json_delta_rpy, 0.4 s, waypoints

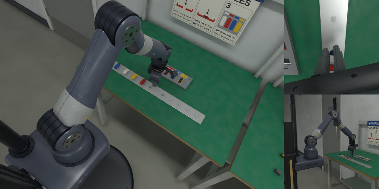R 540 -77 55, 0 -1 -100, -96 -28 0, 11. Base. Camera -13 -318 849, 48 27 -84, 57 -82 7

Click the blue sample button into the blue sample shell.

{"arm": {"position": {"x": -2.6, "y": 161.4, "z": -3.1}, "rotation": {"roll": 0.4, "pitch": 0.1, "yaw": -9.9}, "grip": 0.08}, "base": {"forward": 0.1, "left": -0.1, "turn_left": 0.0}}
